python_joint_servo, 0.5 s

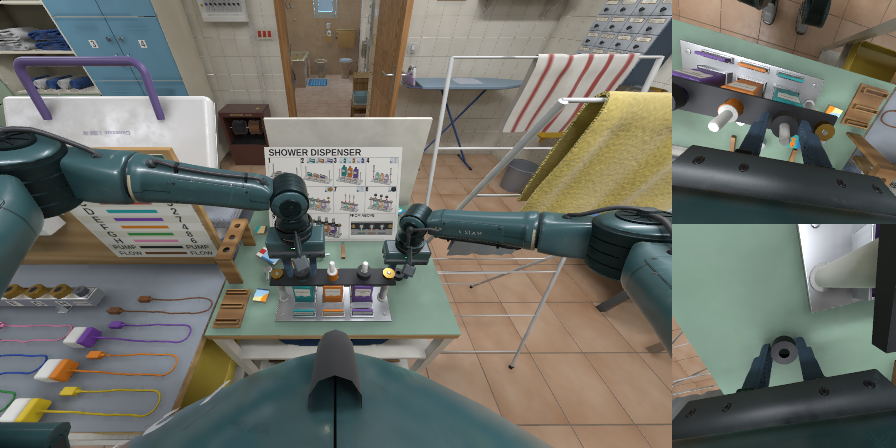R joints 76 36 -104 87 -100 67 55, 481 -181 15, 0 0 -100, 1 100 0, 33. L joints 96 27 -109 106 91 -73 -100, 411 77 133, -1 0 -100, -3 100 0, 42. Torso joints 452. Base. Head 0 44. Camera 112 0 565, 72 0 -69, 0 -100 0
right.servo_j([1.333, 0.626, -1.815, 1.513, -1.752, 1.178, 0.962])
right.gripper.move(0.033)
left.servo_j([1.677, 0.471, -1.909, 1.852, 1.592, -1.272, -1.753])
left.gripper.move(0.042)
torso.move(0.452)
base.move(0.000, 0.000, 0.000)
head.move(-0.002, 0.760)

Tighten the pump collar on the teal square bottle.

right.servo_j([1.333, 0.626, -1.815, 1.514, -1.752, 1.178, 0.962])
right.gripper.move(0.024)
left.servo_j([1.694, 0.467, -1.926, 1.855, 1.600, -1.256, -0.647])
